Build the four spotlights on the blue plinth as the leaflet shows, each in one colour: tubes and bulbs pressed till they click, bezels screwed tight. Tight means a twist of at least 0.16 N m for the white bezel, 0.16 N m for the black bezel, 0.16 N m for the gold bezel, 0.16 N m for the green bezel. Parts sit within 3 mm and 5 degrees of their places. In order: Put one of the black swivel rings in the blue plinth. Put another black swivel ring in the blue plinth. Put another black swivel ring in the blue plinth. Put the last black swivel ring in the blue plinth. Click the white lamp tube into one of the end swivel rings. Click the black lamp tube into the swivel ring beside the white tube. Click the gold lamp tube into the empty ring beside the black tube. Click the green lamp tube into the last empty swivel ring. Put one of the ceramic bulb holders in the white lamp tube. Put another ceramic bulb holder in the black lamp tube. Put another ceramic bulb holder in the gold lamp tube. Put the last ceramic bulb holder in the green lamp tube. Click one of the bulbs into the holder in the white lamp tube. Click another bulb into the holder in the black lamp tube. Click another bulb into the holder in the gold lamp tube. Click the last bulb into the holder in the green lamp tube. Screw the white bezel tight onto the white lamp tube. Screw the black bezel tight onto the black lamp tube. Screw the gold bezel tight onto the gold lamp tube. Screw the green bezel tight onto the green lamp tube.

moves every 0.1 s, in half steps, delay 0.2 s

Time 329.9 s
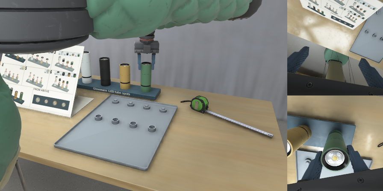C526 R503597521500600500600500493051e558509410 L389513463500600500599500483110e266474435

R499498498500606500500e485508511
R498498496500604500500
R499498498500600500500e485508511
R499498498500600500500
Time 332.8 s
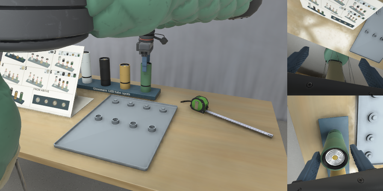C526 R503596521499600500479500402064e558508410 L389513463500600500599500483110e266474435

R493400475e505458496
R487394453500500500526e515458485
R480410428e524462475
R474434409
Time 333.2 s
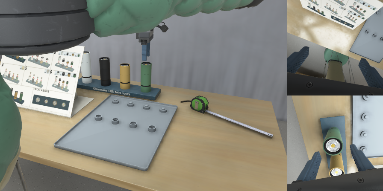C526 R503580519499600500479500402064e561500407 L389513463500600500598500483110e266474435

R471462401
R471490406
R477514425
R488524457e502512499
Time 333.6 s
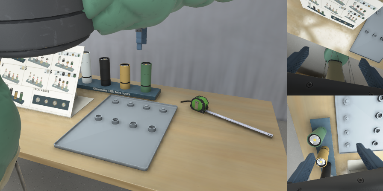C526 R497565501500600501479501402090e570493397 L388513462500600500599500483110e266474435

R493522479
R497510493500500500500
hold
hold
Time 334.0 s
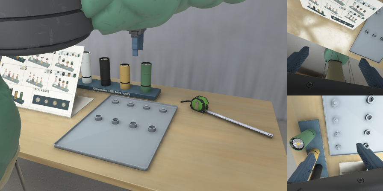C526 R494569491500600500479500402090e574494393 L389513463500600500599500483110e266474435

hold
R500496496
hold
R500496496
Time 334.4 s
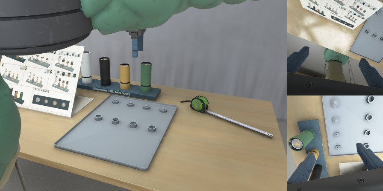C526 R494570490500600500479500402090e574494393 L389513463500600500599500483110e266474435

hold
hold
hold
hold
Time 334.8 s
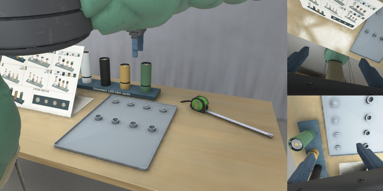C526 R494569490500600500479500402090e574494393 L389513463500600500599500483110e266474435

hold
hold
hold
hold
